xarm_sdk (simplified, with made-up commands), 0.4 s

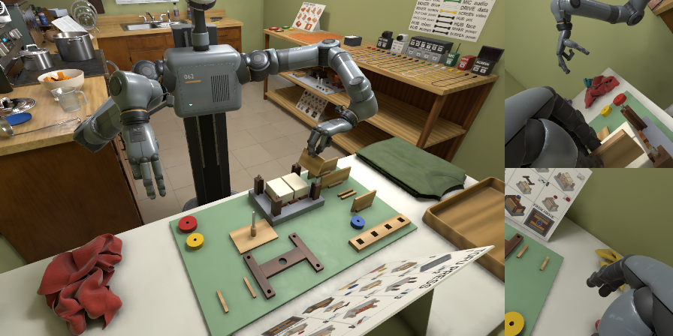R 590 -223 254, 0 0 -100, 100 0 0, 96, tips 16 -12 122, 29 106 123, 6 107 124, -13 40 66. L 521 271 184, 13 -40 -91, -13 90 -41, 3, tips 17 -36 123, 24 -56 124, 6 -55 124, -14 -42 56. Camera 1155 -154 672, -76 25 -60, 31 95 0
right.set_servo_cartesian([589.9, -222.7, 253.7, 179.9, -0.1, 89.9])
right.set_gripper_position(850)
right.move_thumb(16.5, -12.4, 121.8)
right.move_index(29.1, 105.9, 123.5)
right.move_middle(5.6, 106.8, 124.5)
right.move_ring(-13.1, 40.3, 66.2)
left.set_servo_cartesian([521.1, 271.3, 183.9, -155.4, 3.8, -170.1])
left.set_gripper_position(23)
left.move_thumb(17.2, -36.3, 123.2)
left.move_index(24.3, -55.5, 124.5)
left.move_middle(5.6, -55.3, 124.2)
left.move_ring(-13.5, -42.4, 56.3)

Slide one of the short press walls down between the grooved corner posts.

right.move_thumb(16.6, -11.9, 122.2)
right.move_index(29.1, 105.4, 123.8)
right.move_middle(5.6, 106.9, 124.3)
right.move_ring(-13.2, 40.3, 66.3)
left.set_servo_cartesian([520.9, 270.5, 176.7, -155.9, 4.0, -171.1])
left.set_gripper_position(0)
left.move_thumb(21.0, -54.3, 117.1)
left.move_index(23.3, -44.5, 120.4)
left.move_middle(5.6, -47.3, 121.1)
left.move_ring(-13.5, -43.2, 56.4)
